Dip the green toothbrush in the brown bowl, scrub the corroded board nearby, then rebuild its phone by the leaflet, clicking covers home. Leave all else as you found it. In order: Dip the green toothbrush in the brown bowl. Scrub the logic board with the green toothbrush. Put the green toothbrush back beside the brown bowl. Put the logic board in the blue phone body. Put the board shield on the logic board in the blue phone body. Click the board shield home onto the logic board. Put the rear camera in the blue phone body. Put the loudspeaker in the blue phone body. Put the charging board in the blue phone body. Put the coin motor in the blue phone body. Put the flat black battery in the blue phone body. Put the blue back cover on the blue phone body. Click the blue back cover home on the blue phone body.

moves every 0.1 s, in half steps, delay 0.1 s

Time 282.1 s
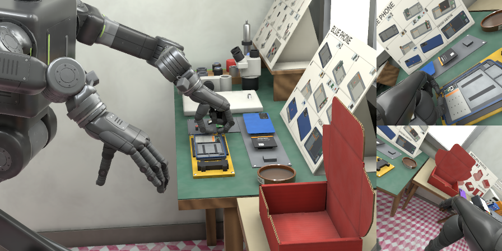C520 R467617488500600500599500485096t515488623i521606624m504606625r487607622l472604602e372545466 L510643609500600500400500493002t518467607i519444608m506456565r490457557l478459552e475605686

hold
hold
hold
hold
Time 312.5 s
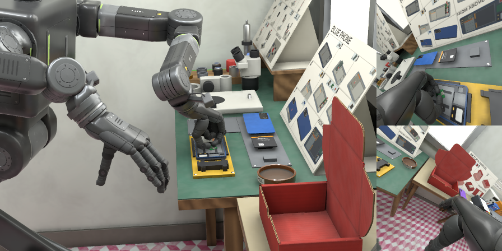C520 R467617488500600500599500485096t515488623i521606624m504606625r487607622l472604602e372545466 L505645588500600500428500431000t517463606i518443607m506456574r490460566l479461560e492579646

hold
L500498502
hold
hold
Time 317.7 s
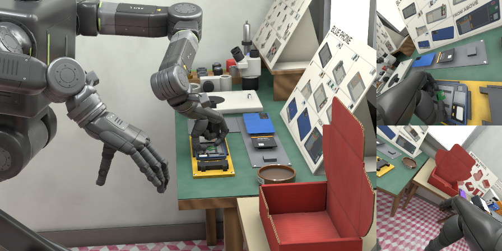C520 R467617488500600500599500485096t515488623i521606624m504606625r487607622l472604602e372545466 L505645588500600500423500436016t517475607i517431608m506456574r490460566l479461560e492575647

L500496502500494500500t500500499
L500496502500486500500
L498498502500480500500
L498498502500478500500
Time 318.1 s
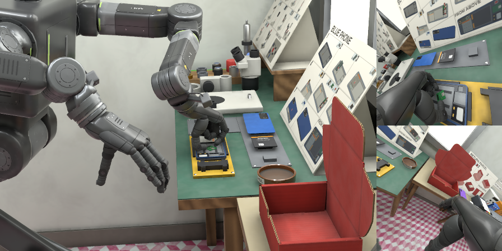C520 R467617488500600500599500485096t515488623i521606624m504606625r487607622l472604602e372545466 L505645588500600500426500433016t516475606i517431608m506456574r490460566l479461560e492576646

L498500502500482500500
Lt500500501
L500502502
Li500501500
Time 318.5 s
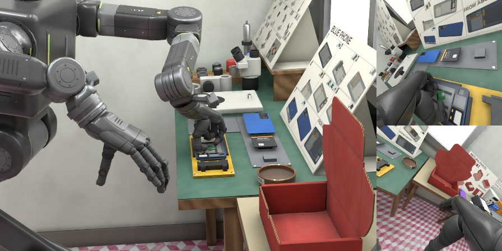C520 R467617488500600500599500485096t515488623i521606624m504606625r487607622l472604602e372545466 L505645588500600500434500425016t517475606i517431608m506456574r490460566l479461560e492577644

hold
hold
hold
hold
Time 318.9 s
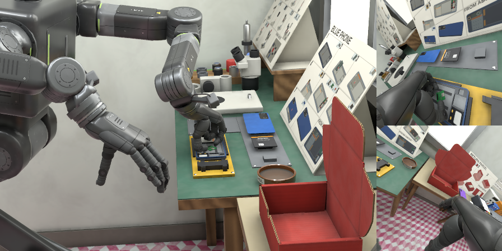C520 R467617488500600500599500485096t515488623i521606624m504606625r487607622l472604602e372545466 L505645588500600500434500425016t516475607i517432608m506456574r490460566l479461560e492578645

hold
hold
hold
Lt501495500i501505500
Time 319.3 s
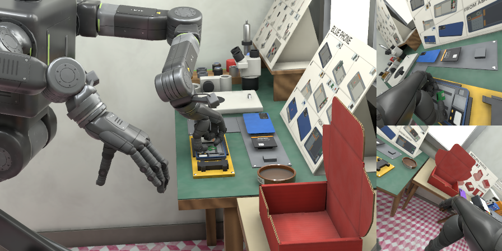C520 R467617488500600500599500485096t515488623i521606624m504606625r487607622l472604602e372545466 L505645588500600500434500425016t516475607i517432608m506456574r490460566l479461560e492578645

hold
Li501505500
Li500505501
Lt500499500
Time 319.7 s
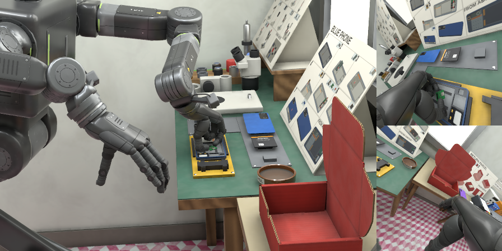C520 R467617488500600500599500485096t515488623i521606624m504606625r487607622l472604602e372545466 L505645588500600500434500425009t517470607i518436607m506456574r490460566l479461560e492578645

Lt500502499i500501499
Lt500498498i500502498m500500498r500500498l500500498
Lm500500497r500500497l501500497
Lt500496499i500503499m500500497
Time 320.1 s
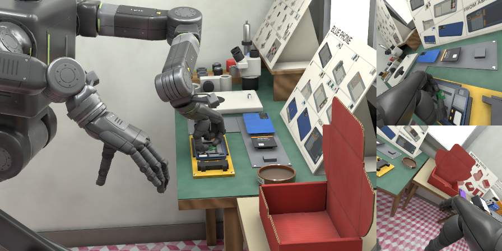C520 R467617488500600500599500485096t515488623i521606624m504606625r487607622l472604602e372545466 L505645588500600500434500425009t517472606i518438607m506456574r490460565l479461559e492578645

Li501504499m500500497r500500497l501499497
L500500502m500500497r500500497
Lm500500497l500500498
Lm500500497r500500497l500500498
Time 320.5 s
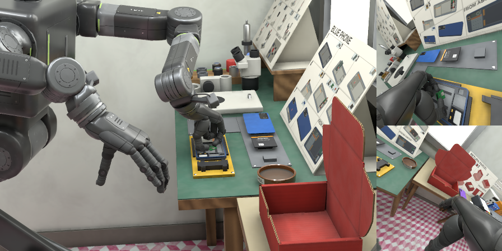C520 R467617488500600500599500485096t515488623i521606624m504606625r487607622l472604602e372545466 L505645588500600500434500425008t517470607i518437608m506456570r490460561l479460555e492578644

hold
Lm500500497r500499498l500499498
hold
hold
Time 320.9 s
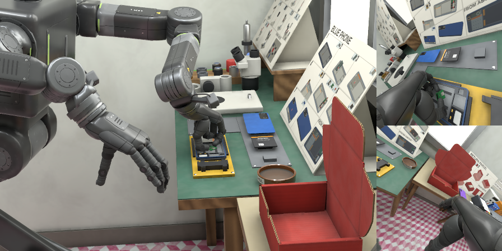C520 R467617488500600500599500485096t515488623i521606624m504606625r487607622l472604602e372545466 L505645588500600500434500425008t517470607i518437608m506456566r490460559l479460553e492578644

L500498502m500499499r500499499l500499499
L500496502
L500494502
L500490502
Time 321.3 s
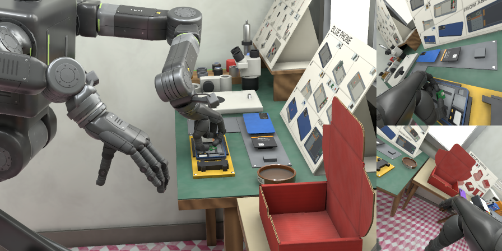C520 R467617488500600500599500485096t515488623i521606624m504606625r487607622l472604602e372545466 L505645588500600500434500425009t517470607i518437608m506455564r490458558l478459552e492578645

L498488502
L498486502
L498486502
L500488502e501488496
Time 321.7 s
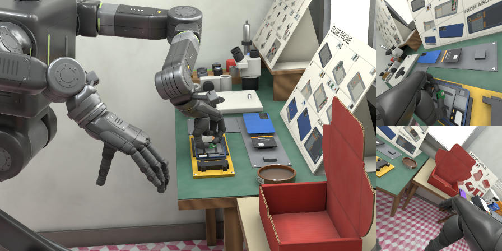C520 R467617488500600500599500485096t515488623i521606624m504606625r487607622l472604602e372545466 L505643588500600500434500425009t517470607i518437608m506455564r490458557l478459552e492577645

L500492502
hold
hold
hold
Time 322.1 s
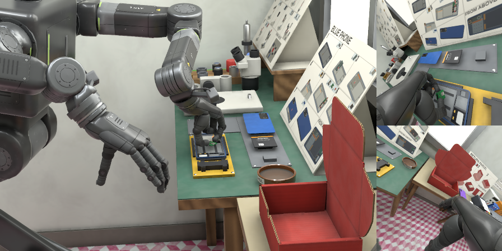C520 R467617488500600500599500485096t515488623i521606624m504606625r487607622l472604602e372545466 L505642588500600500434500425009t517470607i518437608m506455564r490458557l478459552e492575645

L499498496500510500500
L502498490500520500500
L503498482500532500500
L503498480500538500500
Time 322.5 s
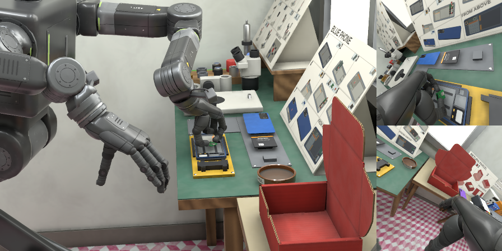C520 R467617488500600500599500485096t515488623i521606624m504606625r487607622l472604602e372545466 L506642587500600500430500429009t517470607i518437608m506455564r490458557l478459552e492575645

L503498478500542500500
L503498478498542498500
L504498476498542500500e501482504
L504498476498542500500e501480504
